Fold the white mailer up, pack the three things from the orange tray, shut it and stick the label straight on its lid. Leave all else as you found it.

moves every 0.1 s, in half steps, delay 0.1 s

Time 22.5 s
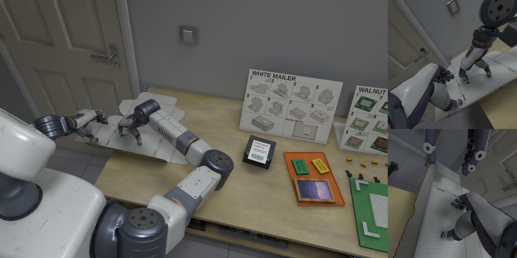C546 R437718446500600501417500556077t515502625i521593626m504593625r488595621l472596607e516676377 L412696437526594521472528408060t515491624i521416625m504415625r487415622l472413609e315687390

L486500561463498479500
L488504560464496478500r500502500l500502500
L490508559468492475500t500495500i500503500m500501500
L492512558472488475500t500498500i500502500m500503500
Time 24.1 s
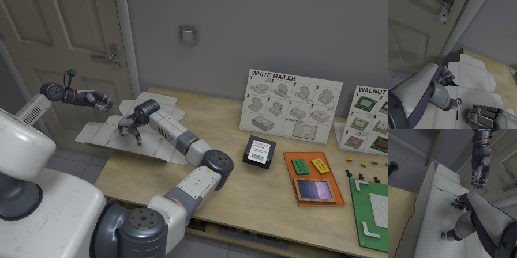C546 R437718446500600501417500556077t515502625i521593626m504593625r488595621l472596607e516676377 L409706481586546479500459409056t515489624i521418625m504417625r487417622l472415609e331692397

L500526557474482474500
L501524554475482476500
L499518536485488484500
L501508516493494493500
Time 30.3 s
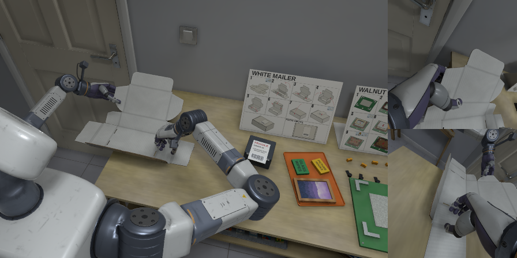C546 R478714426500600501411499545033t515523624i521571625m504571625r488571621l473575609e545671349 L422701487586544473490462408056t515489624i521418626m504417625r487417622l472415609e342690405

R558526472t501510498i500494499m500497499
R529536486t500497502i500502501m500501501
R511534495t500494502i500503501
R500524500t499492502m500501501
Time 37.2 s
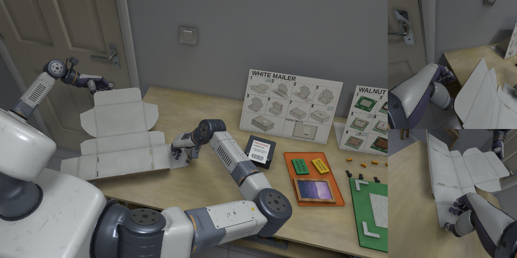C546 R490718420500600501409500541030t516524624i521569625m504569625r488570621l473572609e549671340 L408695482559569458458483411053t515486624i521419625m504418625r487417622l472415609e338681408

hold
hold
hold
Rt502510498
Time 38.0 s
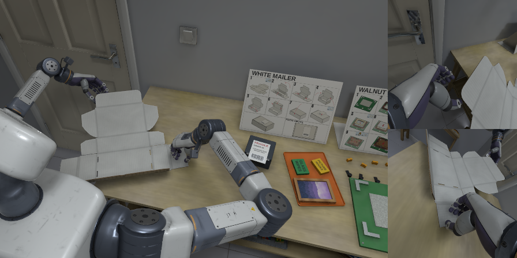C546 R490718420500600500409500541023t517532623i521570626m504569625r488571621l473572609e549671340 L400698487556572460459482411056t515489624i521418625m504418625r487417622l472415609e336678409

R495482510500524500500t498467502i500528499m500522501r500522501l499524497e505488497 L483518525484478486500
R494496509500530500500t498470501i500519499m500518500r500519501l500519496e504492495 L489516512480474484500
R493500512500530500500t499481500m500514500r500515499e503492498 L489518509480472484500
R494500513500530500500m500508499l500504498 L492520510479472482500
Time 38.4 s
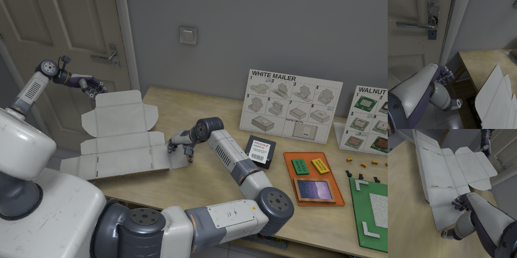C546 R489715422500600500416500554079t515501625i521597625m504591626r488593623l472596607e550669340 L398701492568562461470475408056t515489624i521418625m504418625r487417622l472415609e338678410

R494500513500532500500 L491518508479472482500
R495500510502532499500 L491518508479472482500
R495500510502532499500l500500501 L493518507480472484500
R495500510500530500500 L494518509480472484500
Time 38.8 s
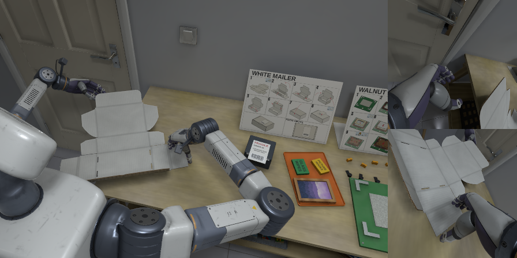C546 R488715424501600500432500573087t515496625i521598625m504598625r488598622l472599605e550669339 L397704494583547469486464408056t515489624i521418625m504418625r487417622l472415609e336684406

R494500513500530500500 L494516509480474484500
R493500512500530500500 L494510506486484490500
R495500510500530500500
R495508508501524502500
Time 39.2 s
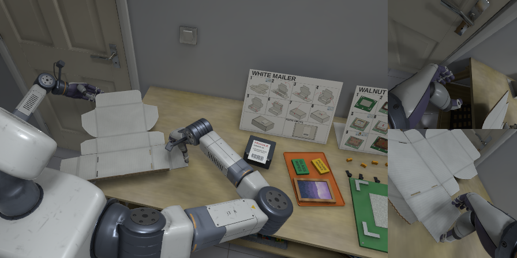C546 R487715426500600500446500584087t515496625i521598625m504598625r488598622l473596606e550669340 L396706496589538475494456410056t515489624i521418625m504418625r487417622l472415609e336686404

R497516507500516500500 L500502500500500500500
R498526504500508500500 L500502500
R501528502
R500522500
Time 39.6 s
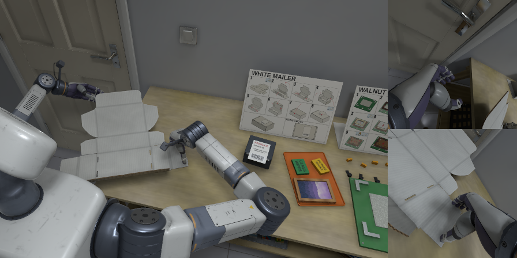C546 R486718428500600501455499589087t515496625i521598625m504597625r488598622l473596606e548672341 L396706496589538476494456411056t515489624i521418625m504418625r487417622l472415609e336686404

hold
R503512501497506499500
R507512503497512499500t501501499
R512512504497518499500
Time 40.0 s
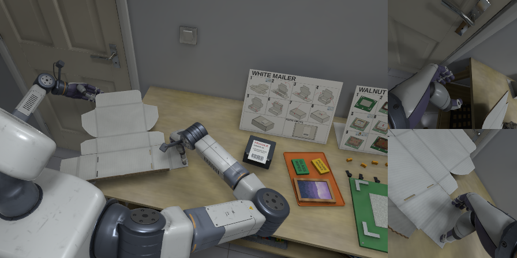C546 R486719428500600501458499591088t514495624i521598625m505597625r488598622l473596606e548672341 L396706496589538476494456410056t515489624i521418625m504418625r487417622l472415609e336686404

R514512508497522499500m498501501
R517512508497528499500t501502500
R517512508497530499500
R517512508497530499500t500503501m498499501
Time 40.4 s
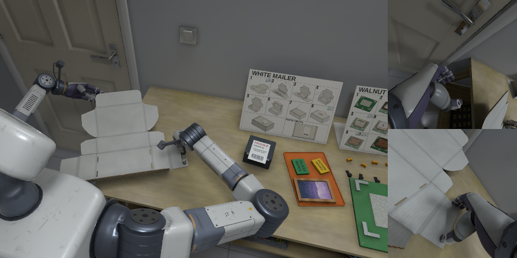C546 R489719429500600501474499596089t516495624i521598625m504599625r488598622l473596606e548674341 L396706496589538476494456410056t515489624i521418625m504418625r487417622l472415609e336686404

R515510509500528500500
R515510509500526500500t500505501
R515510509499524498500
R512510507499522498500t500507501m500499500
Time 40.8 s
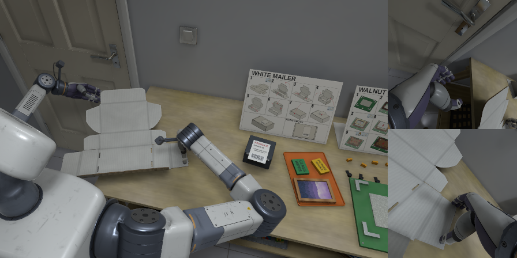C546 R491719431500600500490499600090t515493624i521597625m504598626r488598622l473596606e547675342 L396706496589538476494456410056t515489624i521418625m504418625r487417622l472415609e336686404

R510510505500518500500t500507502m500498500
hold
R506510501500504500500t501508502i499500500
hold
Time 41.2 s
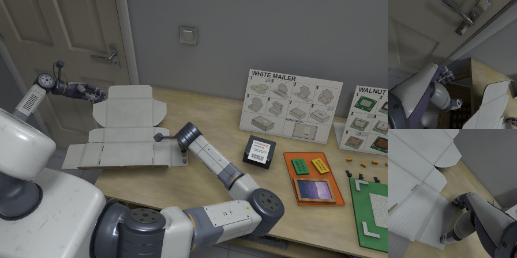C546 R492719432500600500498500600089t514494624i521597625m504598625r488598622l473596606e546676343 L396706496589538476494456410056t515489624i521418625m504418625r487417622l472415609e336686404

hold
Rt502509501
hold
Rt502510501 L502500499
Rm499498500
Rt502510502 L503500501
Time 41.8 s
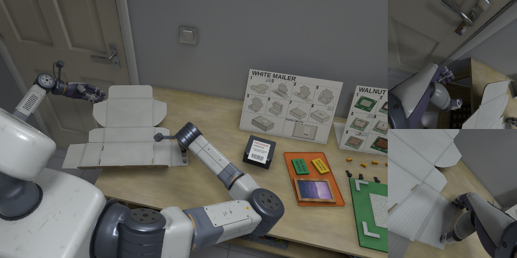C546 R492719432500600500498500600088t515494624i521598625m504598625r488598622l473596606e546676343 L396706495589538475494456410056t515489624i521418625m504418625r487417622l472415609e336686404

Rt502510502i500499501
Rt502511502
hold
R503508501503502501500i500499500 L493502493493496497500t500489500i500511500m500511500r500512500l500507500
R503502501507502500500 L481504474480488491500t500495500i500502500m500501500r500507500e462510474
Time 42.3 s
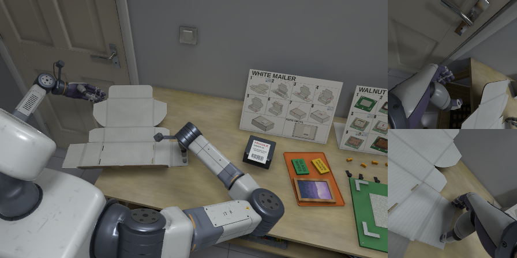C546 R492719432500600500498500600087t515496624i521597626m503597625r488598622l473596606e546676343 L396706495589538476494456411055t515489624i521418625m504418625r487417622l472415609e336686404

R502498499509500499500m500499500 L469506458470482486500t500496500i500503500m500503500r500503500
Rt501511501m501501500 L464506452464480485500t500497500i500505500m500505500r500504499l500506500
Rt500507501 L469504451464480485500i500505500m500505500
Ri500501499 L477502448464480485500t500496500i500505500m500505500
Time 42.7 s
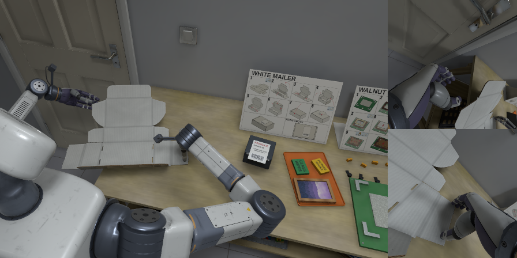C546 R492718431500600504498496600080t516502625i521596626m504596625r488598622l473596606e547676341 L391706488595525480500439421041t515482624i521425625m504426625r487425622l472424609e327689398

Rt500502500 L485504443466480484500t500499500i500501500m500501500
Rt500501500i500501500 L495504437466480484500t500495499i500503499m500502499
Rt500501500 L504504436467482485500t500499500i500501500m500501500
Rt500499500 L514502439468484487500t500495500i500503500m500502500
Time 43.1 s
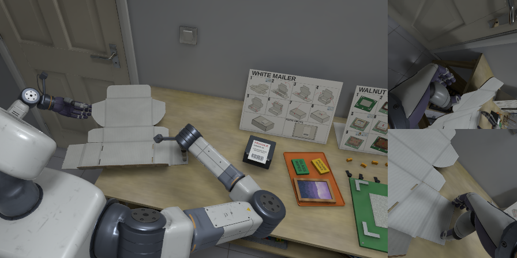C546 R492718432500600504498496600081t516501625i521598625m504597625r488598622l473596606e547676341 L389706475599510491503421439033t516477624i521429625m504429625r487428621l472426609e315693385

Rt500499500 L526502455476488489500t499500500i500499500m500499500r500502500l500502500
Rt500498500 L543502478t500495500i500502500m500501500
Rt499497500 L556502495496498498500i500504500m500505500r500504500l500506500
Rt499496499 L557500504i500503500m500504500r500504500
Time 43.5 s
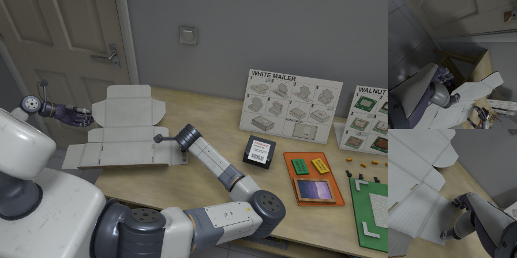C546 R492718432500600504498496600081t516501625i521598626m504597625r488598622l473596606e547676341 L394706469600505496502415448030t515475624i521430625m504429625r487430621l472428609e313694381

Rt499495499 L552500503t500497500i500504500m500505500r500504500l501505500
Rt499495499 L546500502t499497500i500504500m500505500r500504500l501505500
Rt499496499 L534500502r500504500l500505500
R502504499t499497499 Lt500497500i500504500m500505500r500504500l500504500
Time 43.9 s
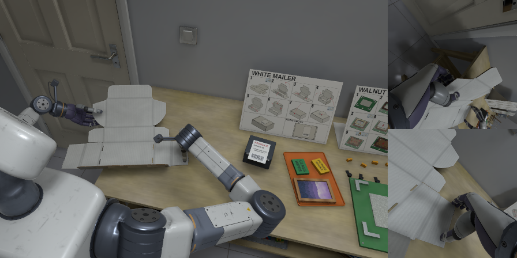C546 R492718432500600504498496600086t515497625i521598626m504597625r488598622l473596606e547676341 L405706470600505496502414448019t515470624i521436625m504437625r487436621l473436609e319696385

Lt500497500i500504500m500505500r500504500l500504500
Lt500497500i500504500m500505500r500504500l500504500
L500500500t500497500i500504500m500505500r500504500l500504500
Lt500496500i500504500m500505500r500504500l500504500
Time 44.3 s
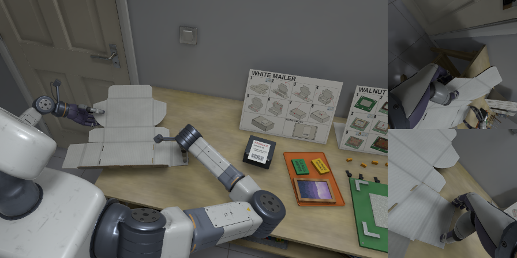C546 R492718432500600504498496600087t515496624i521598626m504597625r488598622l473596606e547676341 L405706470600505496502414448011t515467624i521440625m504442625r487440621l472440609e320696385

L505500508499500498500i500504500m500505500r500504500l500504500
L517500523500502496500t500496500i500504500m500505500r500504500l500505500
L525502536501502494500t500496500i500505500r500504500
L529502541500502493500t500496500i500505500r500504500
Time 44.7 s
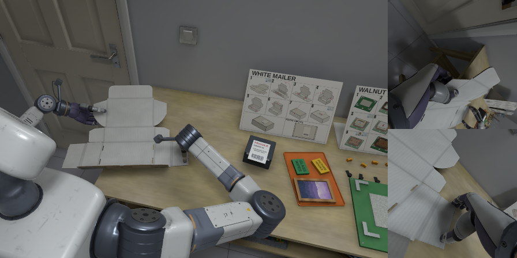C546 R493718432500600504498496600088t515494624i521598626m504597625r488598622l473596606e547676341 L408706473600502495499414448002t515463624i521446625m504448626r487445621l472446609e324697388

L527502539500502493500t500499500i500500499r500507500l500504500
Rt500501501 L527502539498502494500t501495498i500501499m500502499
Rt500502501 L529502538498502494500t501490496i499503498m500503498
L532500539498502494500t501488496i499504499m500503498r501502499
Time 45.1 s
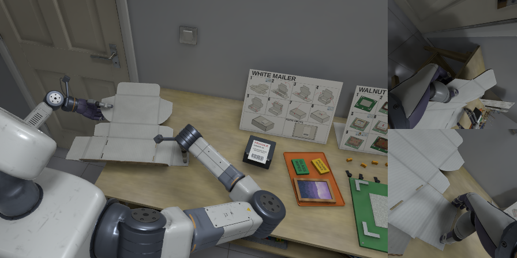C546 R493718432500600504498496600088t515494624i521598626m504597625r488598622l473596606e547676341 L413706481600498493495414449000t515463624i521447625m504448625r487450622l472450609e333697394

Rt500503501 L534500538498502494500m500504498r501502499l501501500
L533500536498502494500i500504499
L533502536498502494500r500501500
L531502537498500494500m500503499
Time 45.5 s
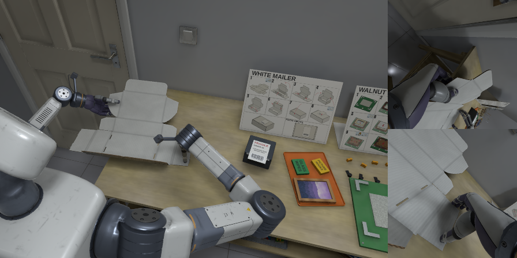C546 R493718431500600504498496600087t514495625i521598626m504597625r488598622l473596606e547676341 L420706488599493491490414449000t515462624i521448625m504449625r487450622l473451609e342695401

Rt501503500 L527502531498500494500
hold
hold
L498500501
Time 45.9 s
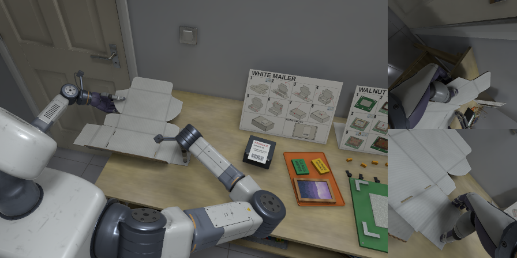C546 R493718431500600504498496600086t515496624i521598626m504597625r488598622l473596606e547676341 L423706492599491491487414450000t515462624i521448625m504449625r487450622l473451609e348693404

hold
R500502500r500498500l499500500 Lt501492497i500503498m500502499
R495496496497496499500t500506501i500498500m500499500 Lt500497499i500501499m500501499r500501500
R493492493493494500500t500512501i500495501m500497500l500501500 Lt500501500i500499500m500499500r500499500l500499500
R492490495t501518501i500492501m500495500 L500500500t500503500i500497500m500496500r500496500l500496500
R496496498i500493501m500495500 Lt500505500i500494500m500494500r499493501l499495500
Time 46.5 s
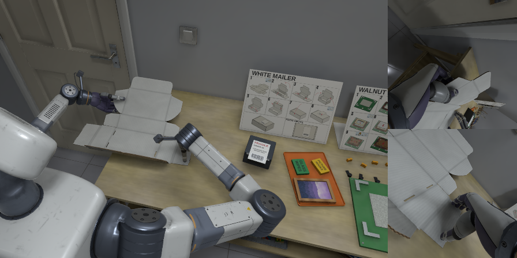C546 R492718431500600501496499600079t515502625i521595626m504596625r488596621l472595607e547675342 L423706492599491491487414450000t515463624i521447625m504449625r487450622l473450609e348693404

R500508500t500491499i500502499m500501500 Lt500516500i500483501m500485500r499476501l499479501
R500520500e502498499 Lt500525500i500477501m500475500r499469500l499474501
R500526500e499502498 Lt500520500i500480501m500479500r501476499l500477501
R501530497t500493499 Li500486500m500485500r502489498l500487499
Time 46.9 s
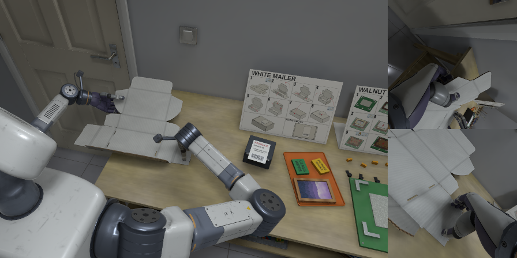C546 R491718431500600501495499600076t515504625i521594626m504595625r488596622l472597606e547674342 L423706492599490491487414450039t515482625i521428626m504428625r486423623l471427610e348693404

R501530494t500493499i500501500 Lm500493500l501491499
R501530494t500493499
Rt501492499
Rt501492499
